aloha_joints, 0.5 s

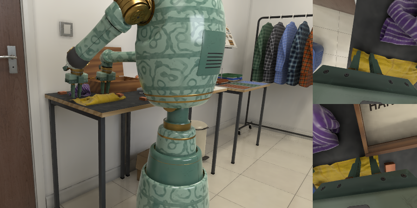R joints 61 -2 -61 48 69 -97 -108, 573 -24 830, 13 0 -99, 1 -100 0, 26. L joints 53 18 -50 67 73 -104 -113, 571 171 830, 13 0 -99, 0 -100 0, 26. Torso joints 360. Base. Camera -626 868 1094, 64 -73 -22, -75 -66 4
[0.927, 0.310, -0.879, 1.176, 1.266, -1.811, -1.974, 0.23, 1.070, -0.039, -1.059, 0.844, 1.213, -1.692, -1.886, 0.23, 0.360, 0.000, 0.000, 0.000]

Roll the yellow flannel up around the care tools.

[0.918, 0.298, -0.887, 1.135, 1.232, -1.757, -2.012, 0.23, 1.067, -0.064, -1.068, 0.772, 1.181, -1.621, -1.938, 0.23, 0.360, 0.000, 0.000, 0.000]
